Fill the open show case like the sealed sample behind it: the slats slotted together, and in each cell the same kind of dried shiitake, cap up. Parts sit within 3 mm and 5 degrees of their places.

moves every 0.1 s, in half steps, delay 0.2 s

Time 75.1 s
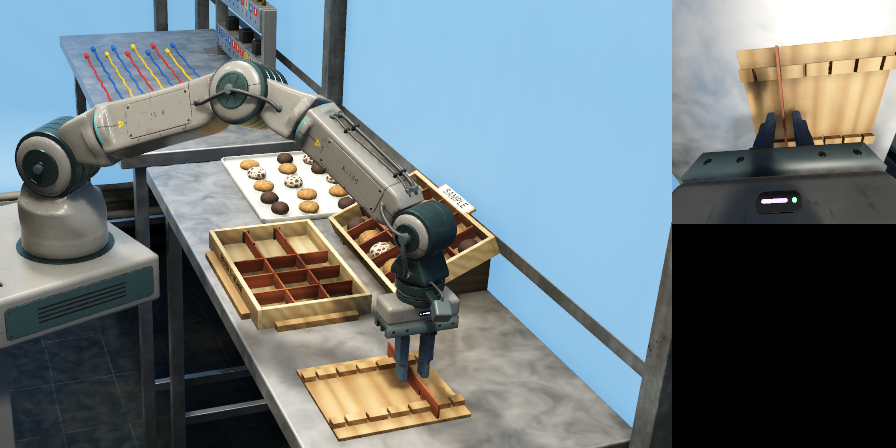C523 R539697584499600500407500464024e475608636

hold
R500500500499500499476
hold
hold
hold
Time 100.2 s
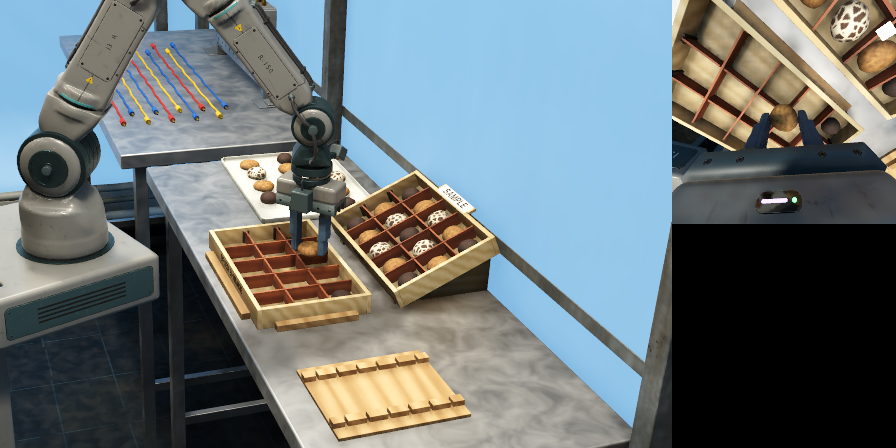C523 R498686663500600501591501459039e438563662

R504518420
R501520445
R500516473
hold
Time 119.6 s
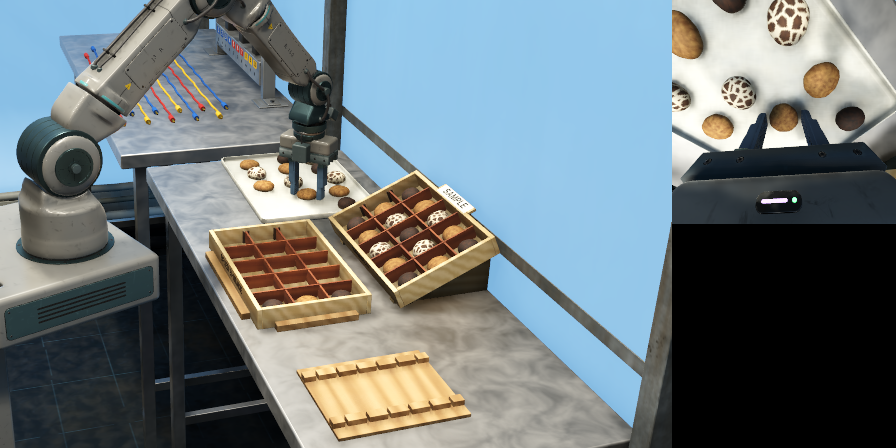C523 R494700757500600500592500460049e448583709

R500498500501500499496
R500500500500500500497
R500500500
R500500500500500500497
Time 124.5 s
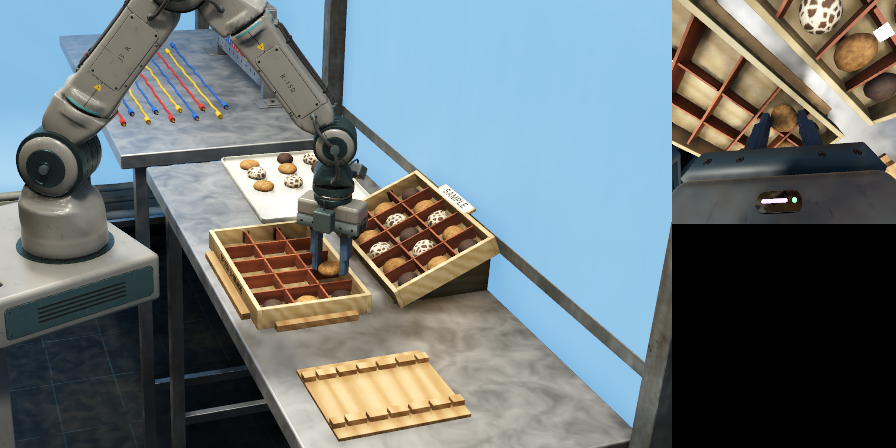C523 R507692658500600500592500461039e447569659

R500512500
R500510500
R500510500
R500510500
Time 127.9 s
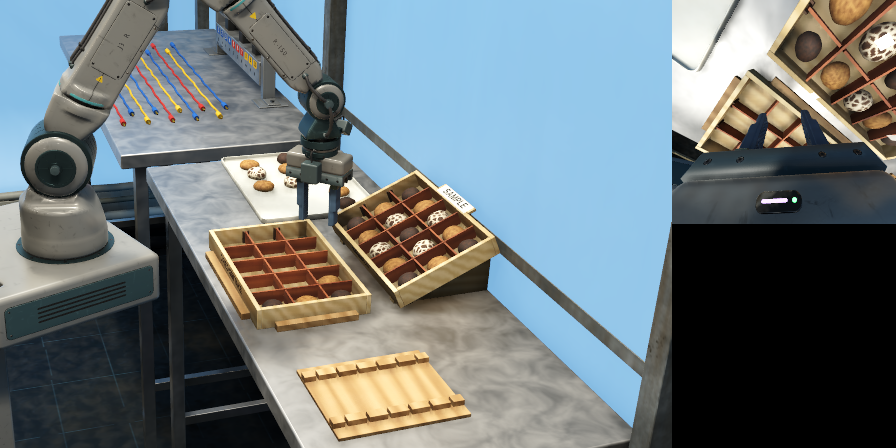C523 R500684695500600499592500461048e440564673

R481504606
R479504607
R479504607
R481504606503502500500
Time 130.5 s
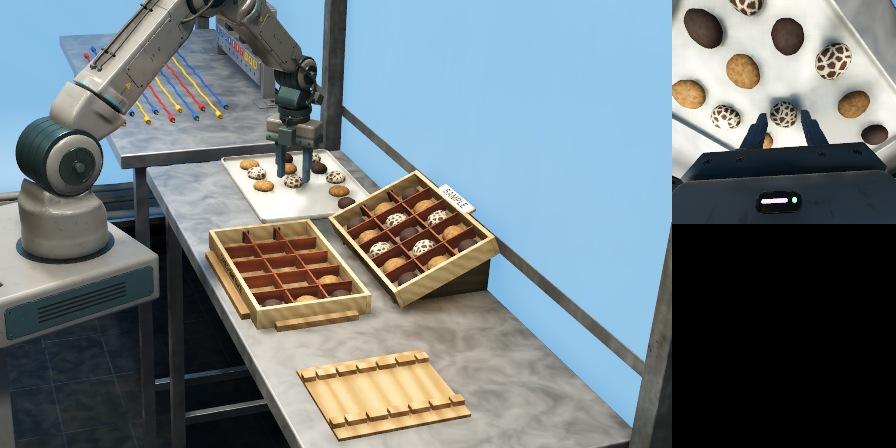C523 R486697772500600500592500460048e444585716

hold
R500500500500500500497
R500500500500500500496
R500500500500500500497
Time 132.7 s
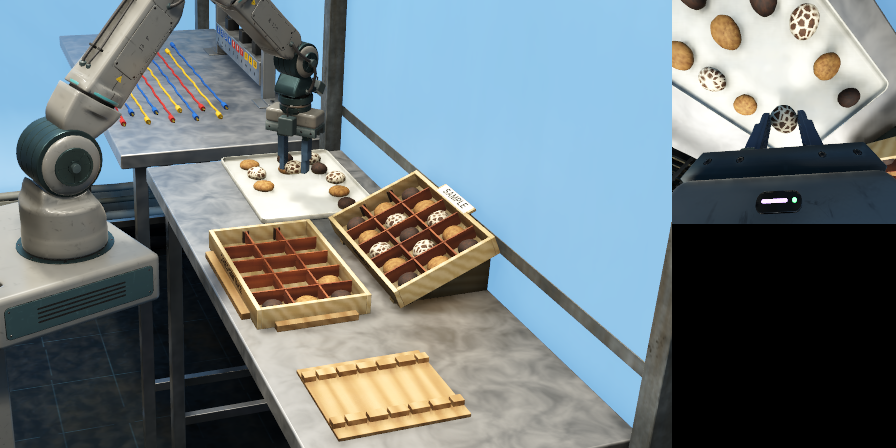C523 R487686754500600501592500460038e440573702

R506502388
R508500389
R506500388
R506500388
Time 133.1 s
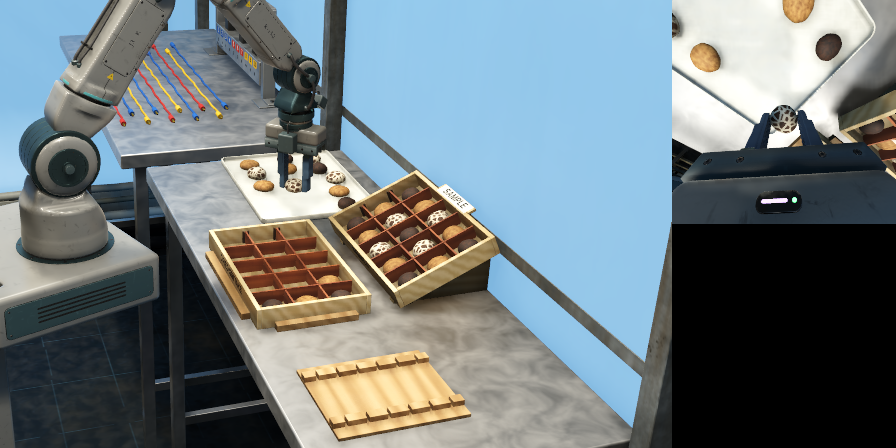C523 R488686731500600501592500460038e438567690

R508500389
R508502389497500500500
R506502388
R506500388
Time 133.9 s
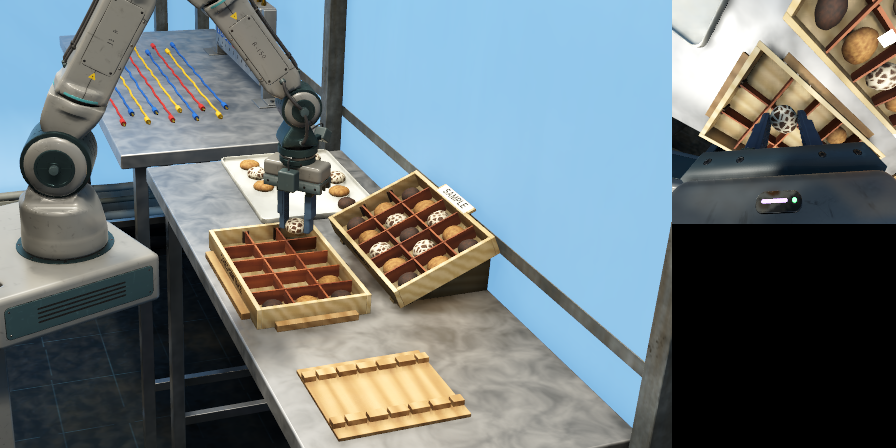C523 R491686684500600500592500460038e434561670

R507508393
R505518416
R504524442
R500516470
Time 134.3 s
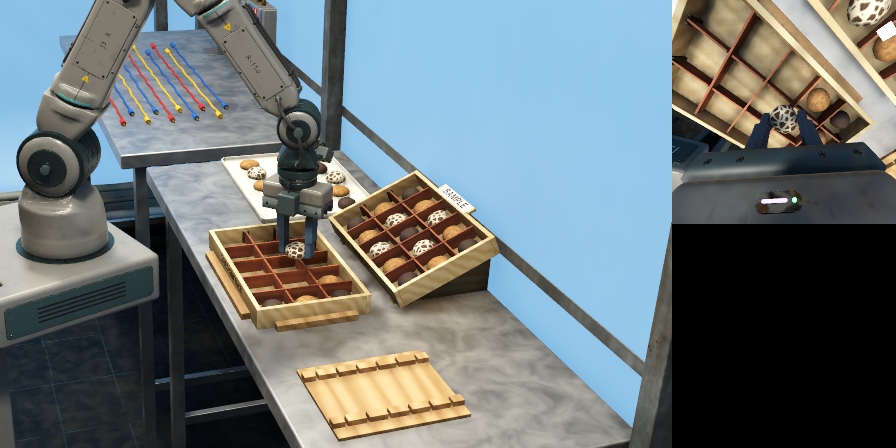C523 R493687661500600500592500460038e435562661

R501506490
R500500500
hold
hold
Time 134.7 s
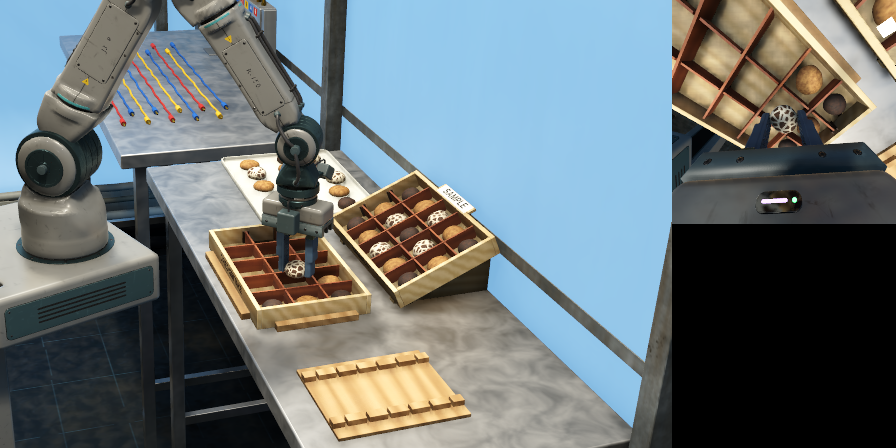C523 R493690653500600500592500460038e438563658

hold
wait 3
R500502500500500500497
R499506501
R499510501
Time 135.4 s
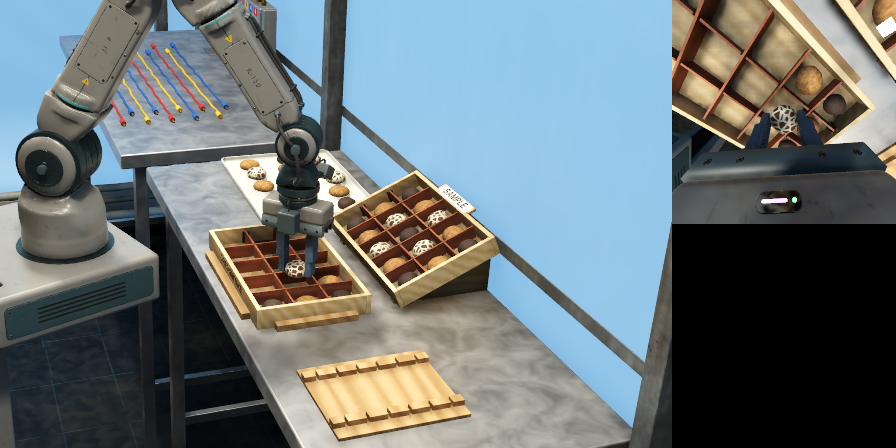C523 R493690653500600500592500460038e438563658

R499512501
R500512500
R500512500
R500512500
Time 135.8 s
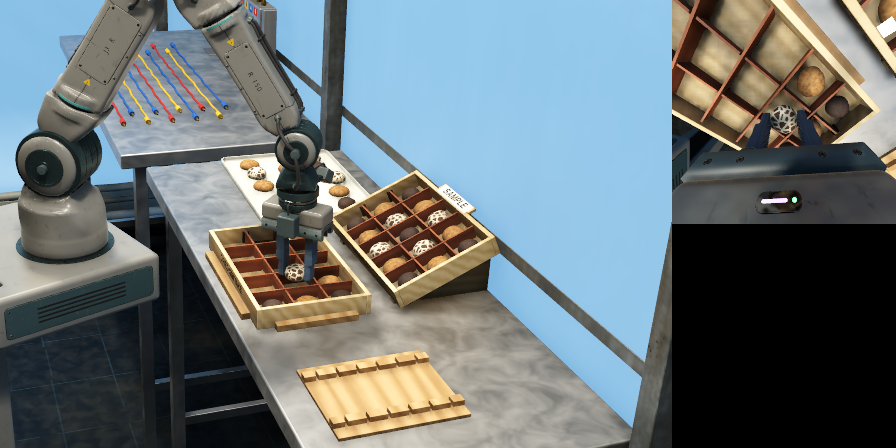C523 R493693653500600500592500460037e439564658

R500512500
R500512500
R500512500
R500510500
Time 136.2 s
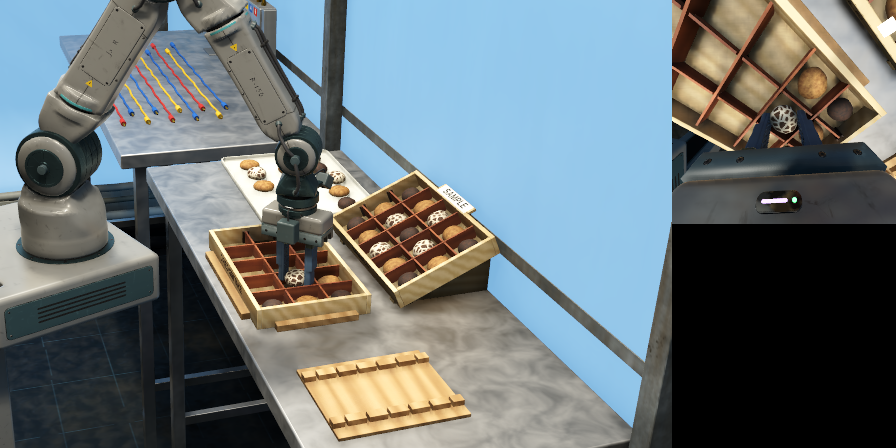C523 R493695653500600500592500460037e441565658

R500510500
R500512500
R500512500
R500510500
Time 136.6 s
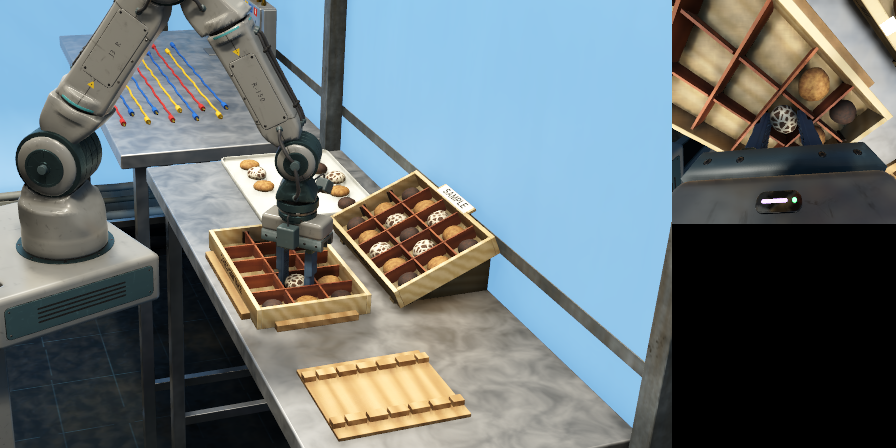C523 R493697653500600500592500460037e443566657

hold
R500500500
hold
hold
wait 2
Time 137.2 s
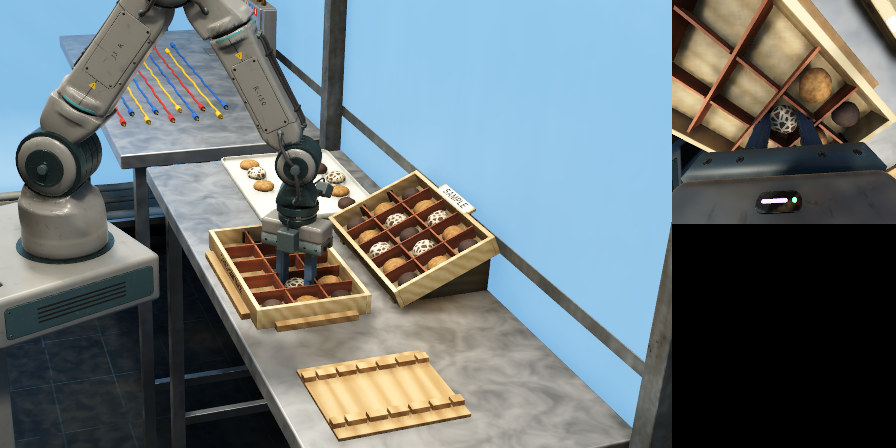C523 R493699653500600500592500460037e444567657

hold
R500500500500500500504
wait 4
R500482500
R500464500
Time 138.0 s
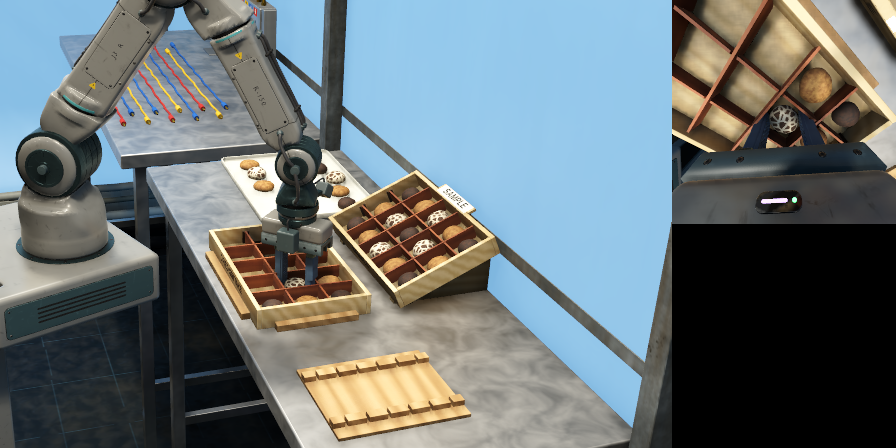C523 R493699653500600500592500460041e444567657

R500446500
R499440504
R493444532
R487456563
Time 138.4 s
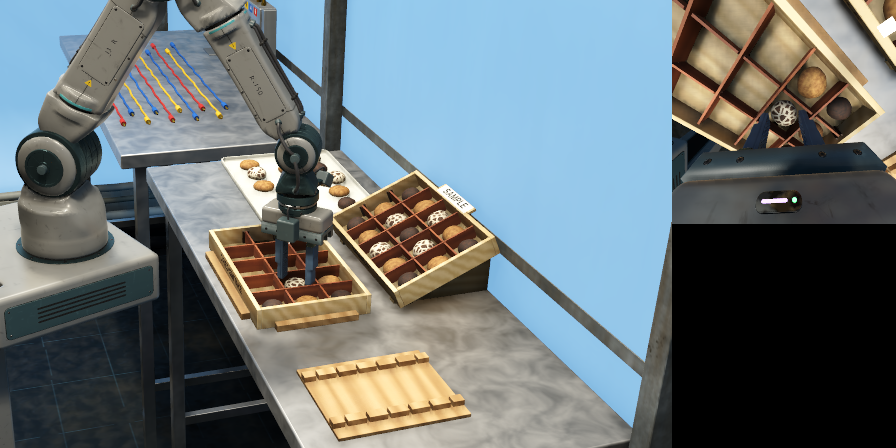C523 R493692653500600500592500460041e439564658

R484478590
R482496602500500500508
R481504606
R478504606
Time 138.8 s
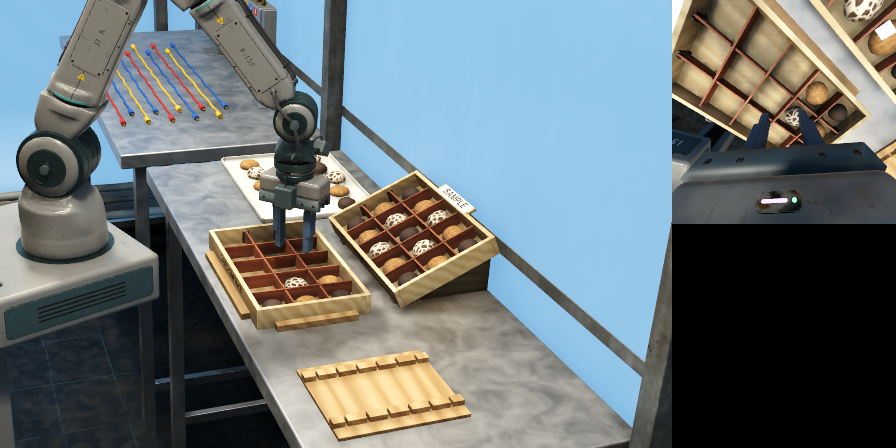C523 R491683664500600500592500460041e431560663

R478504606
R481504606
R481506606501500501500
R479504605
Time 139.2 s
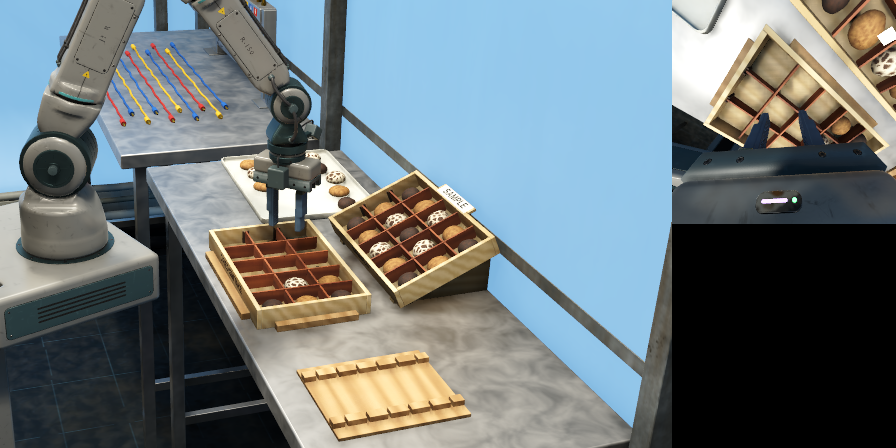C523 R486684686500600500592499460043e430559671

R479504605
R479504605
R481504606
R481504606
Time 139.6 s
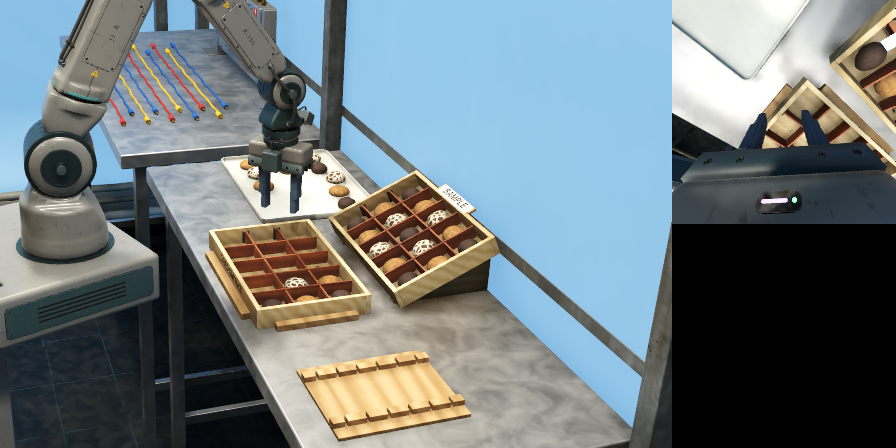C523 R482685708500600500592500460049e431561679

R478504606
R479504605
R479504605
R479506605
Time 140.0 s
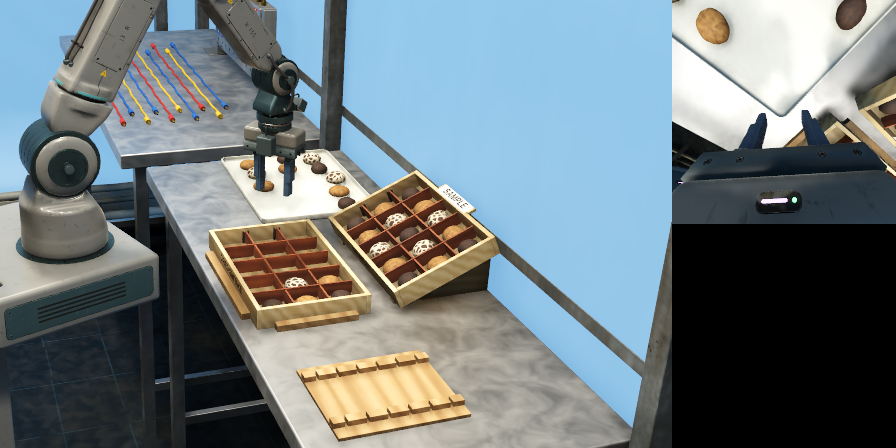C523 R478686731500600500591500460049e432564690

R479508605
R480510600
R485514580
R489518554
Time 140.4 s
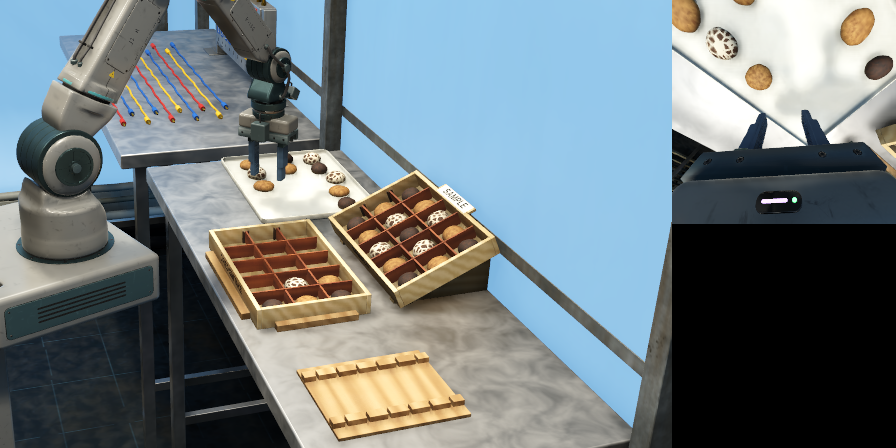C523 R473687753500600499592500460049e434569701

R494512527
hold
hold
hold
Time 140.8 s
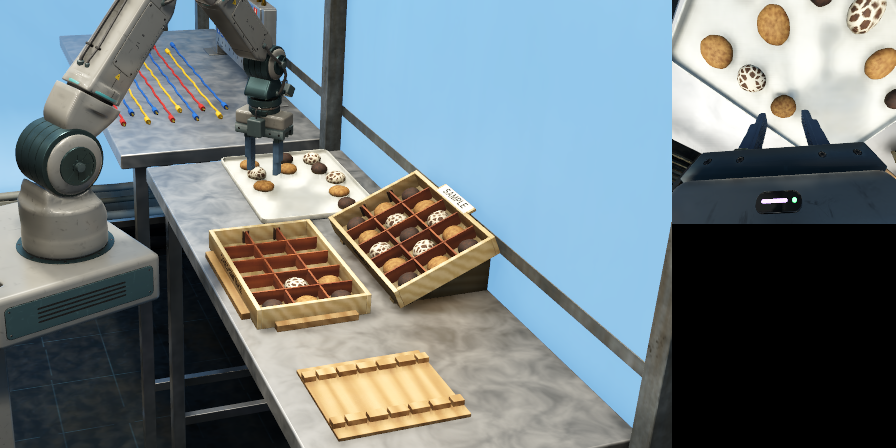C523 R471690765500600499592500460049e435574709

hold
hold
hold
R501516501
R501532501
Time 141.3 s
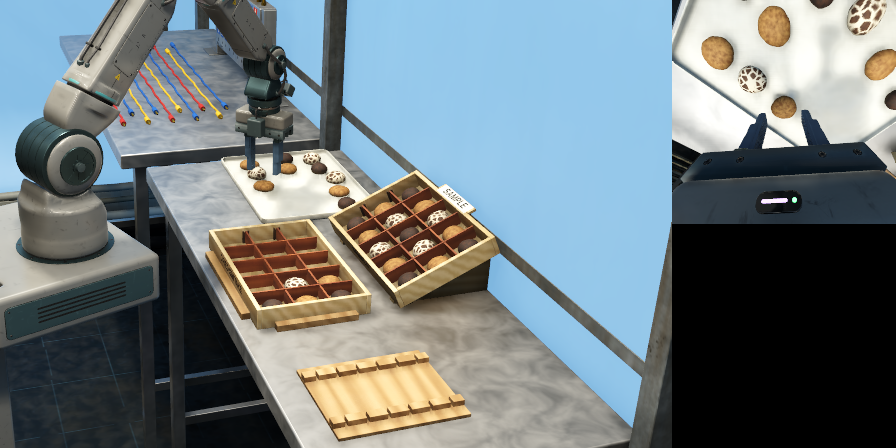C523 R471690765500600500592500460049e435574709

R501540501
R500538500
R499526499
R500516500
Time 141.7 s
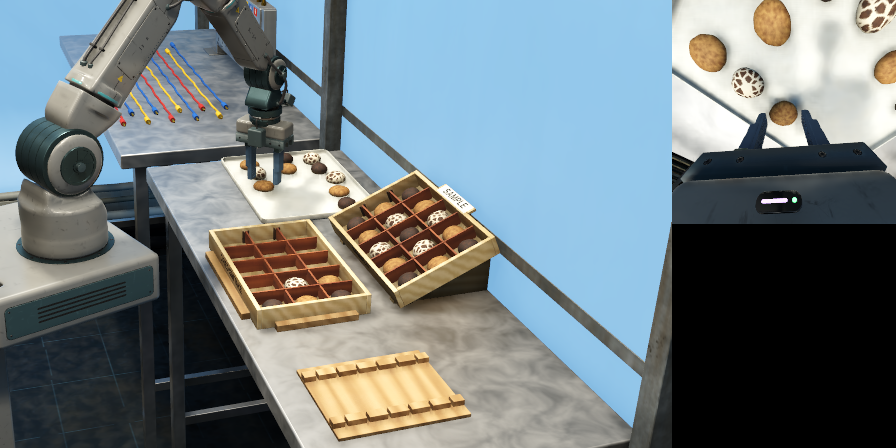C523 R471696766500600500592500460049e437576712

R500506500
R500502500
hold
R500500500500500500497
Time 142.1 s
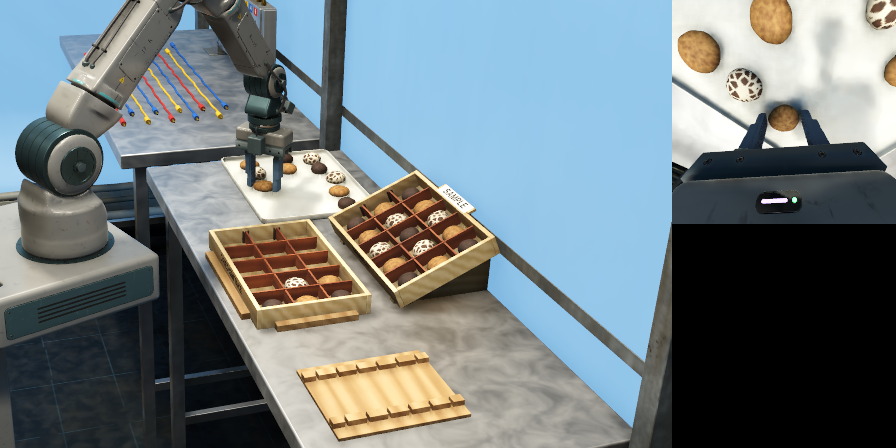C523 R471700766500600500592500460049e438578713

R500500500500500500496
R500500500500500500497
hold
R500500500500500500497
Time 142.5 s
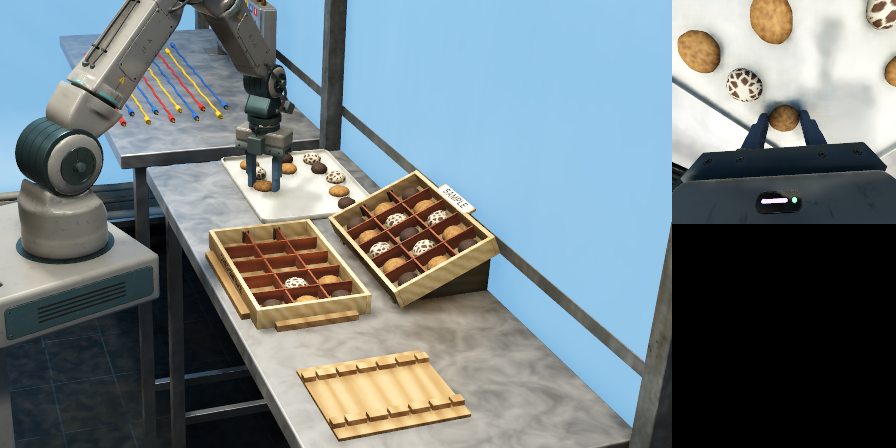C523 R471700766500600500592500460043e438578713

hold
R500500500500500500497
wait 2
R500486500
R500470500500500500497
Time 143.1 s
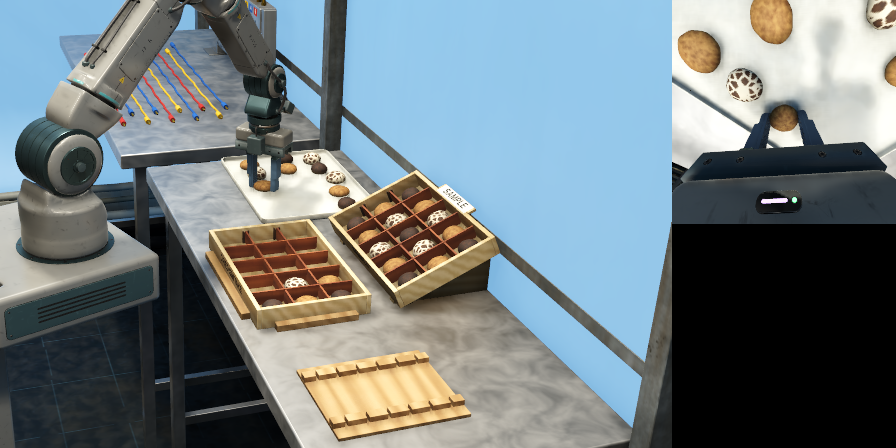C523 R471700766500600500592500460040e438578713

R501454499500500500496
R501448493500500500508
R502450467
R503458433
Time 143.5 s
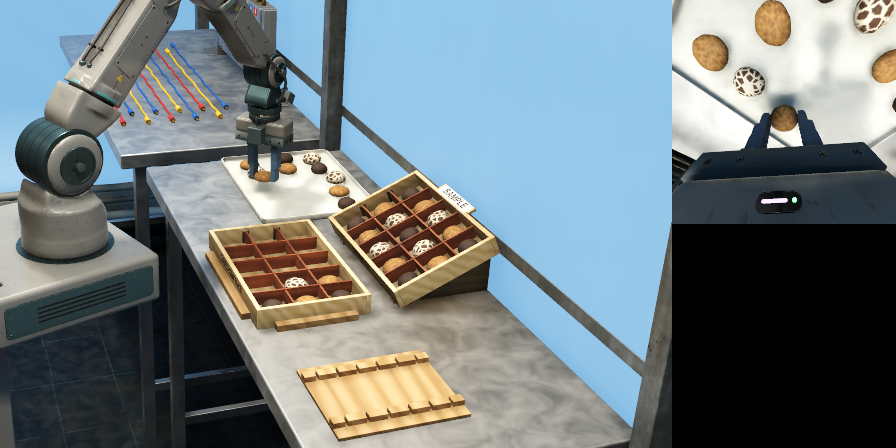C523 R471693765500600500592500460038e436575711

R506476406
R507492393
R508500389
R508500389
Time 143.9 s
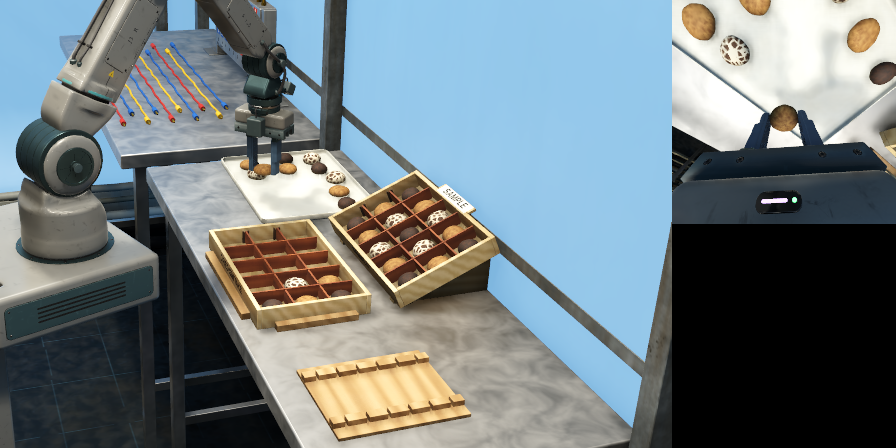C523 R472686751500600500592500460039e433568701

R508500389
R508502389
R508502389500498500500
R508500389
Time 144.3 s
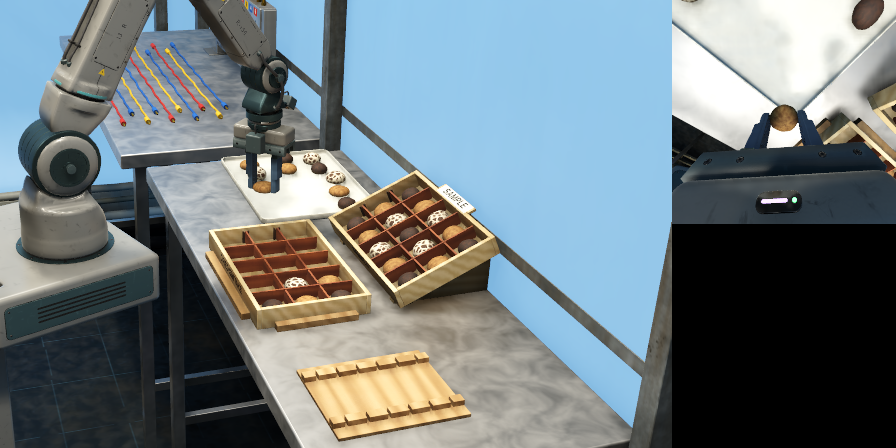C523 R473686727500600500592500460039e430562689

R508500389
R508502389
R508502389
R508500389
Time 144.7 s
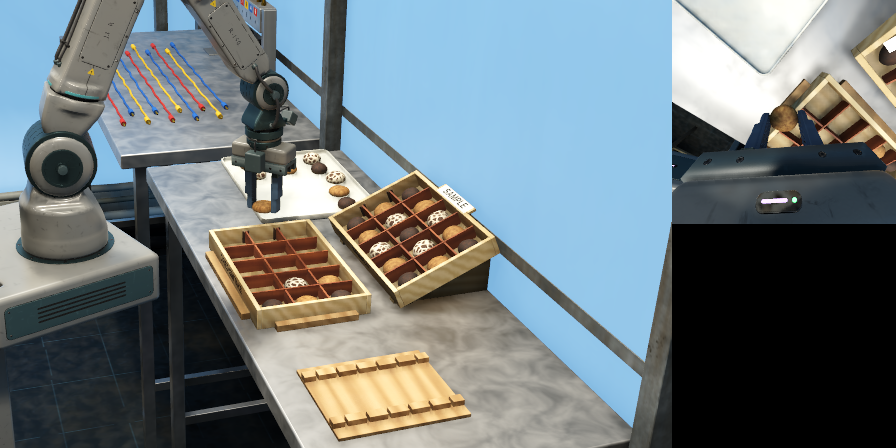C523 R475686704500600501592500461039e427559678

R508500389497500500500
R508500389
R508500389
R508502389
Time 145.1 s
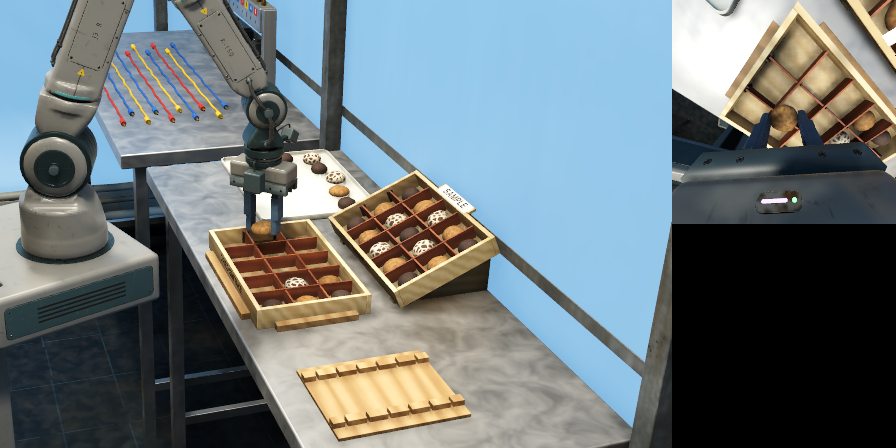C523 R477686681500600500592500461039e425557670

R507506391
R508510395
R506518415
R504522442
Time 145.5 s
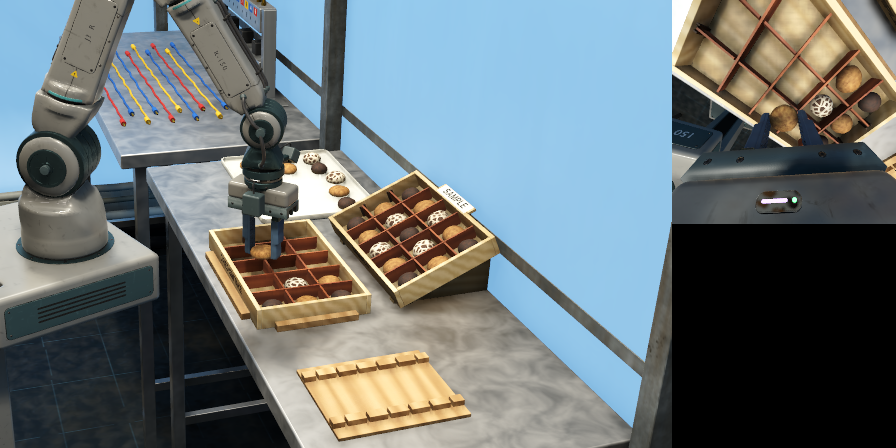C523 R478687658500600500592500461039e425557663

R501516472
R501506490
hold
hold
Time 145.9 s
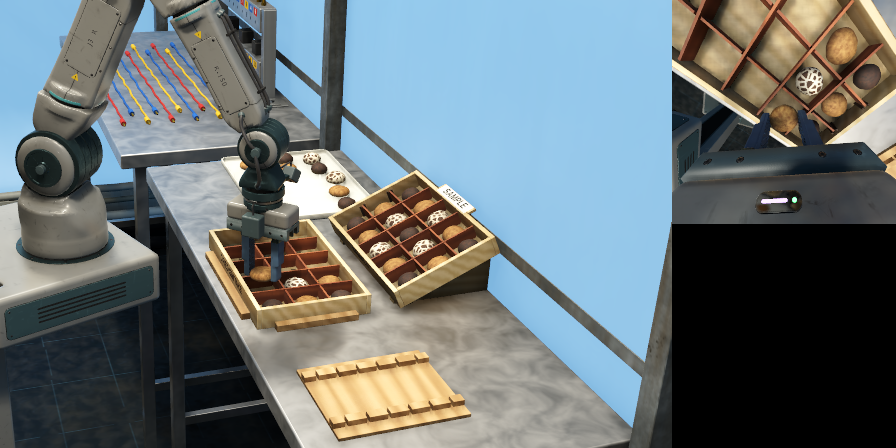C523 R479690647500600500592500461039e429559657

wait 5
R499502501500500500507
R499506501
R499510501
R499512501
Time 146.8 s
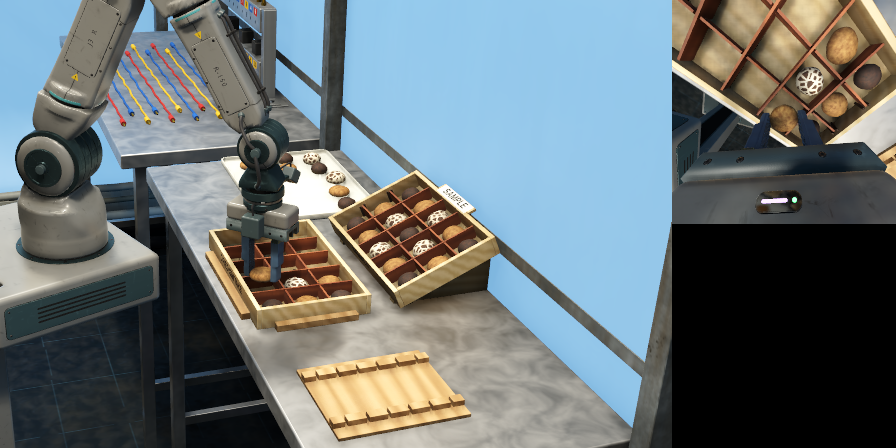C523 R479691648500600500592500461039e430559657

R500512500
R500510500
R500510500
R500512500
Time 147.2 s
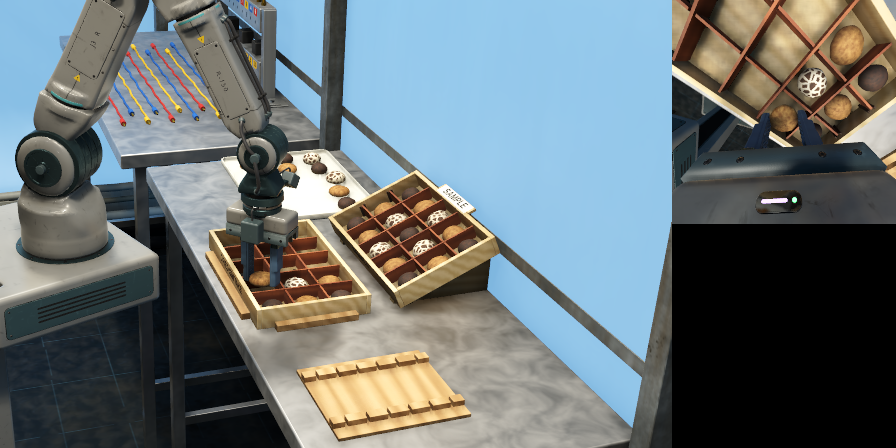C523 R479693648500600500592500461038e432560657

R500512500
R501512499
R500510500
R500510500
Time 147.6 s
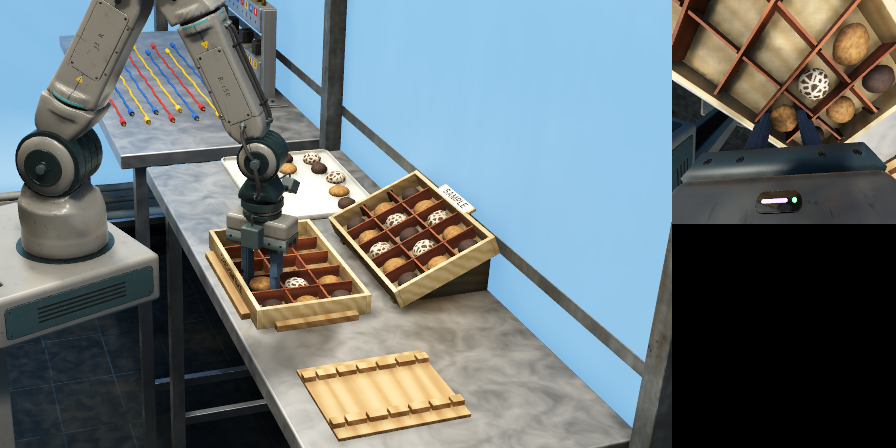C523 R479696648500600500592500461038e434561657

R501512501
R501512499
R501508499
R500504500
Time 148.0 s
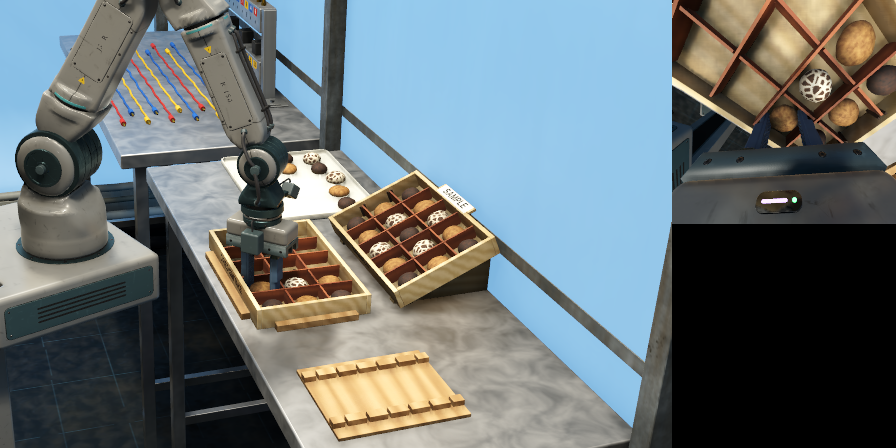C523 R479698648500600500592500461038e436562656

hold
hold
hold
R500500500500500500510
R500500500500500500504
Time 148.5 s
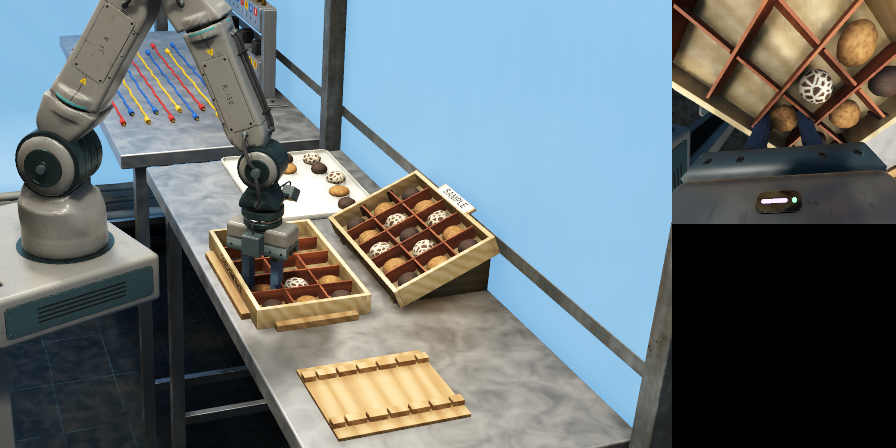C523 R479699648500600500592500461038e437563656

hold
hold
hold
hold
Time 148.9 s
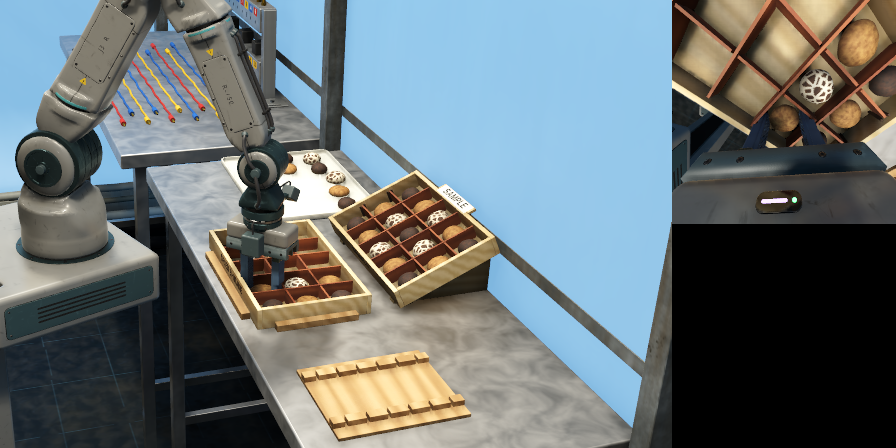C523 R479699648500600500592500461042e437563656

R500482500
R500464500
R499446501
R500440506
R508444534
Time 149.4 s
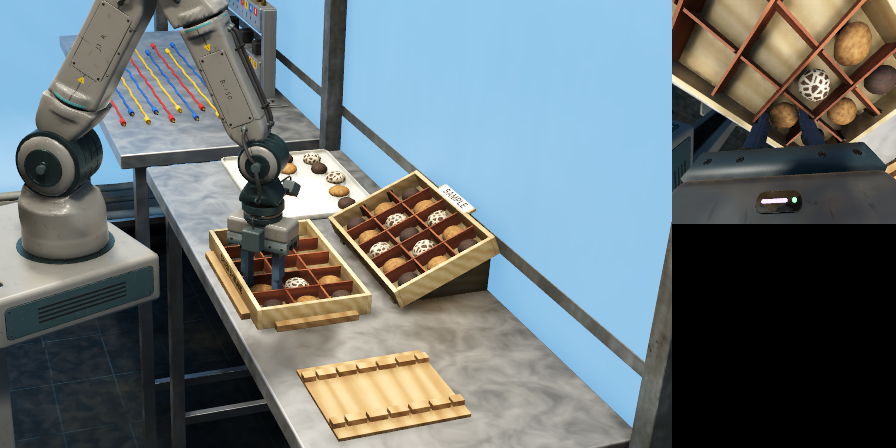C523 R479695648500600500592500461042e434561657

R514456569
R521478597
R525494608500500500506
R525504613
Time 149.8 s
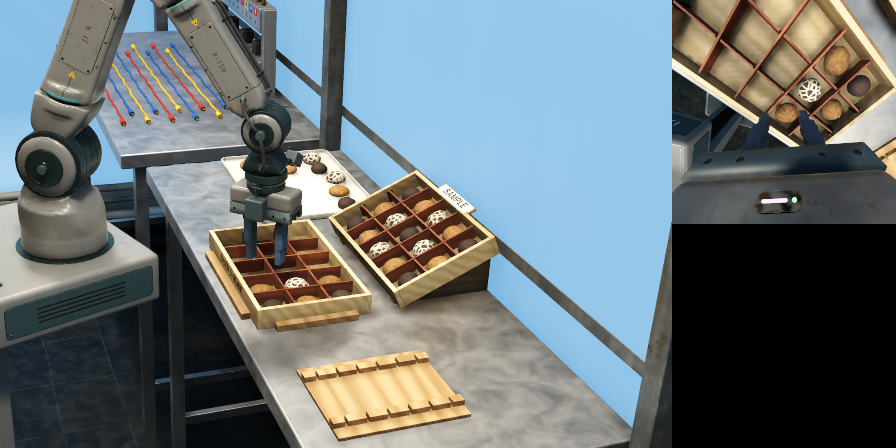C523 R480684655500600500592500461042e425557661

R525504616
R525504616
R525504613
R523504612
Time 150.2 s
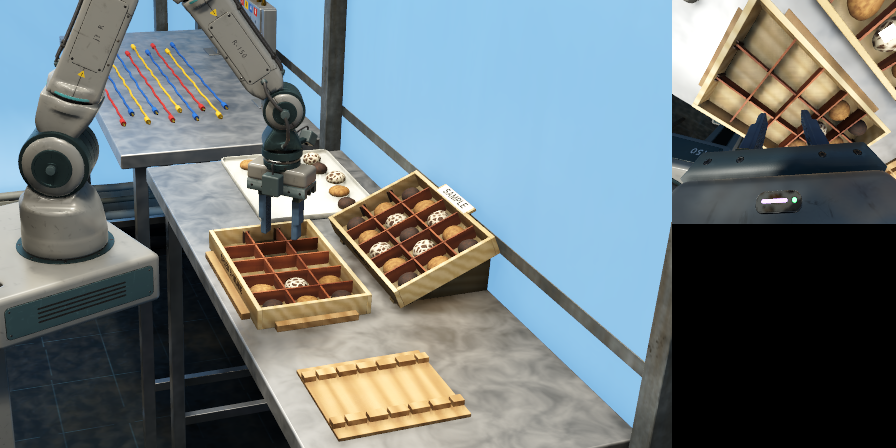C523 R485684678500600499592500460048e428559669

R525504613
R525504613
R525504613503500500500
R525504613
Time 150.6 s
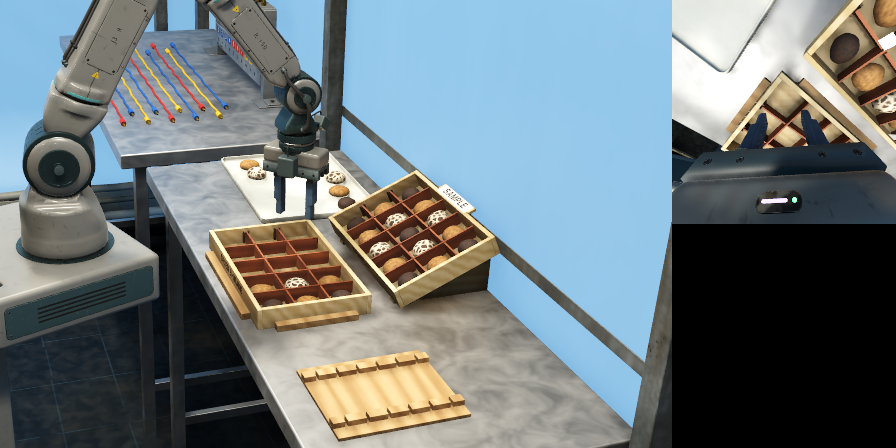C523 R491685702500600499592500460048e435562678

R525504610
R523504612
R525504613
R525504613
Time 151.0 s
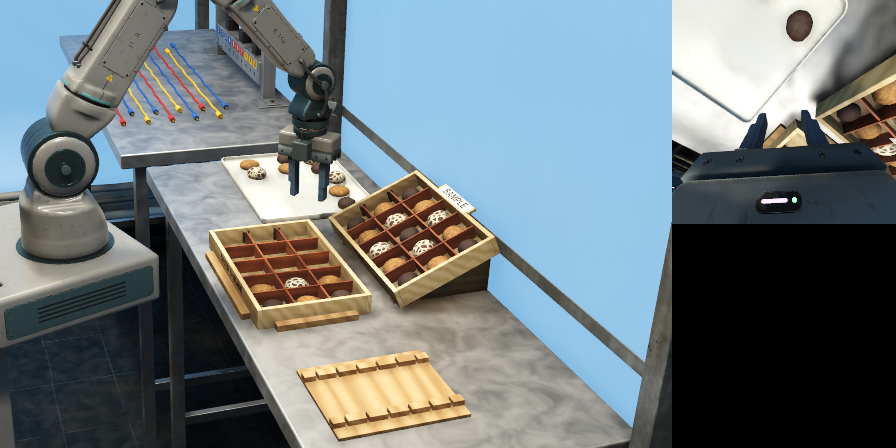C523 R496686725500600500592500460048e441568689

R526504612
R525502610
R523504612
R523506612
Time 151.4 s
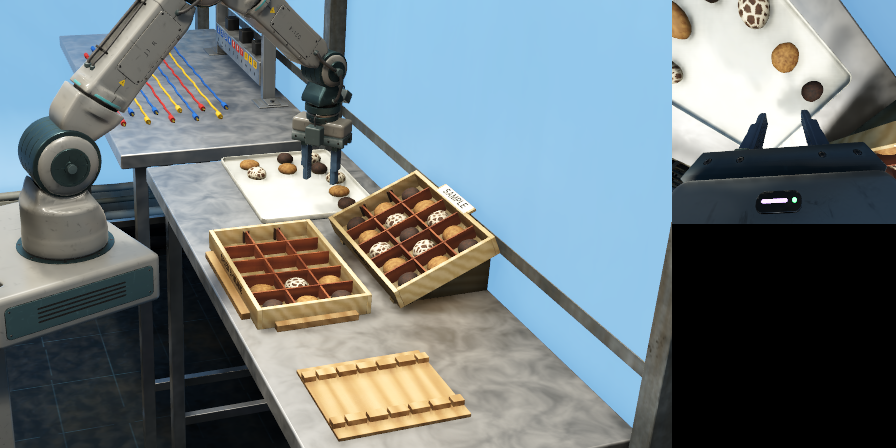C523 R501686749500600500592500460048e447577701

R525508608
R521514588500502500500
R513518563
R509514532
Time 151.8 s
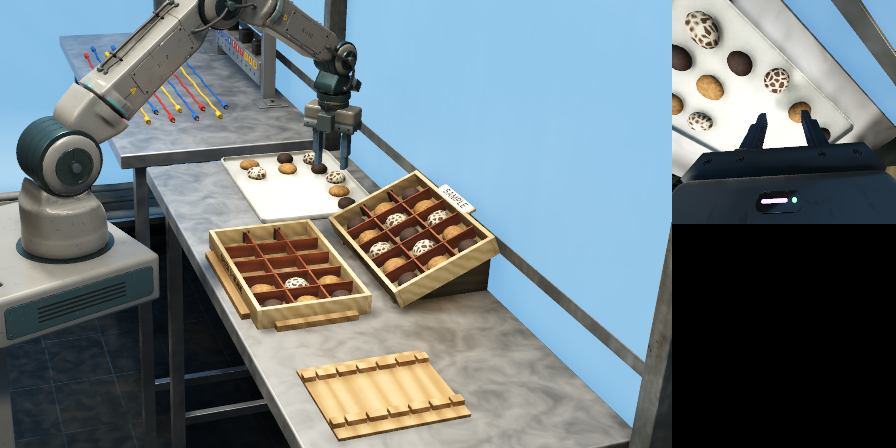C523 R506688773500600500592500460048e452590715

hold
hold
hold
hold
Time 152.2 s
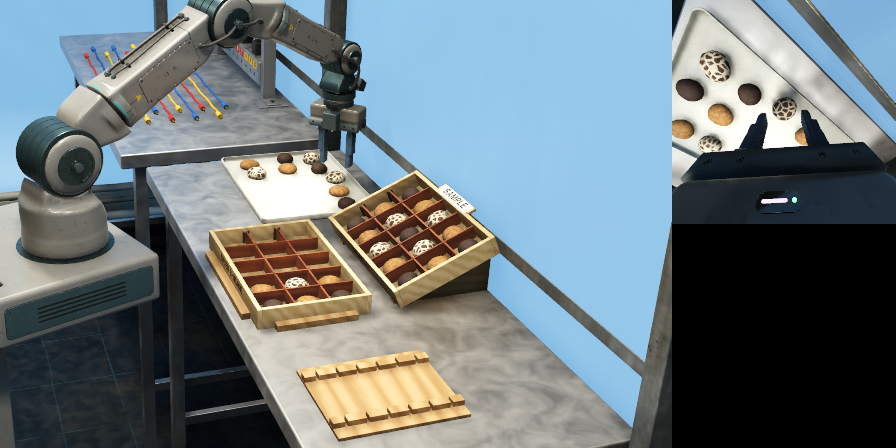C523 R508690781500600499592500460048e454598721

hold
hold
R500516500
R501532499
R501540499
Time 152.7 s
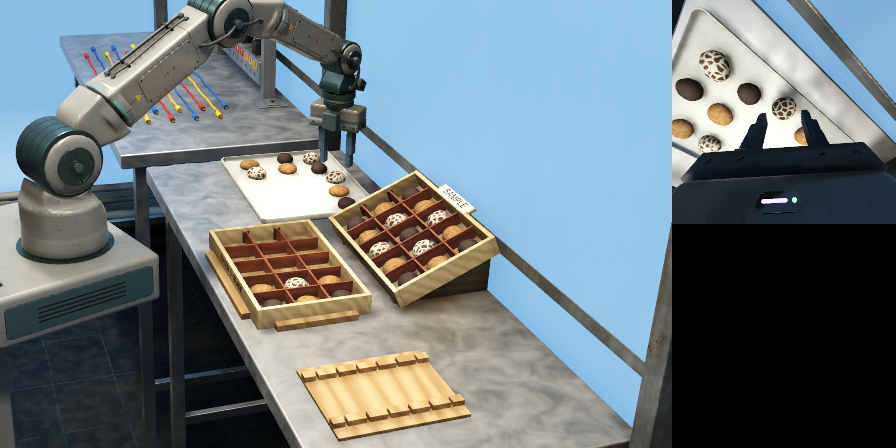C523 R508690781500600500592500460048e454598721

R501536499
R499528499
R500516500
R500506500
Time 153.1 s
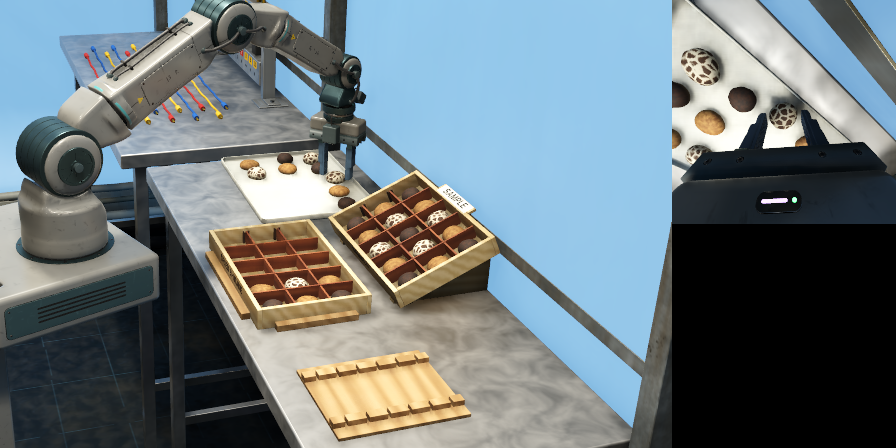C523 R508698781500600500592500460048e455601722

hold
hold
R500498500500500500497
R500498500500500500496
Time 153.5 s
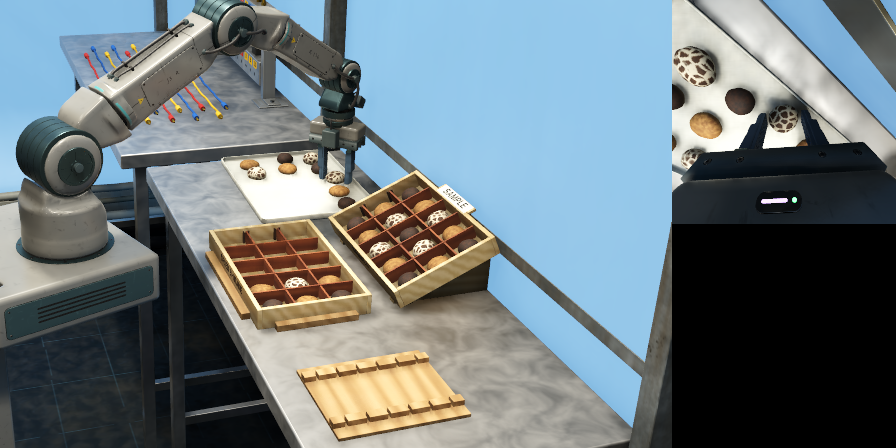C523 R508700781500600500592500460048e455602722

R500500500501500499497
R500500500
R500500500500500500497
hold
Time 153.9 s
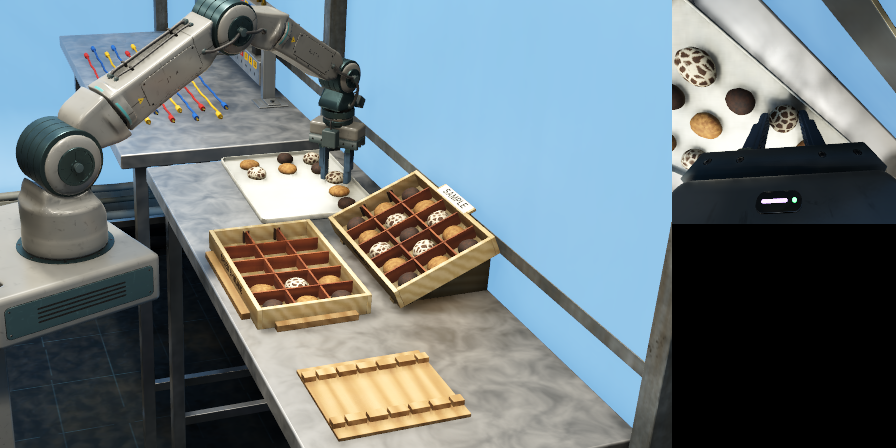C523 R508700781500600500592500460042e455602722

R500500500500500500497
hold
hold
R500486500
R500470500500500500497
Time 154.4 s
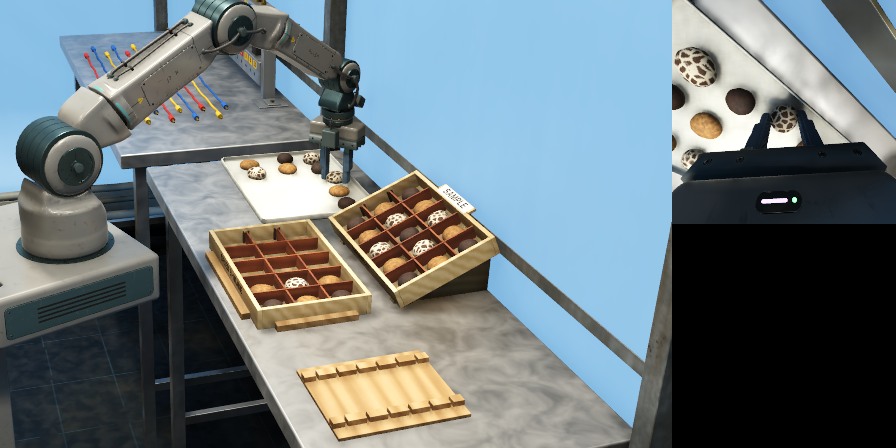C523 R508700781500600500592500460039e455602722

R500454500500500500496
R498448496500500500508
R499442475
R497440449
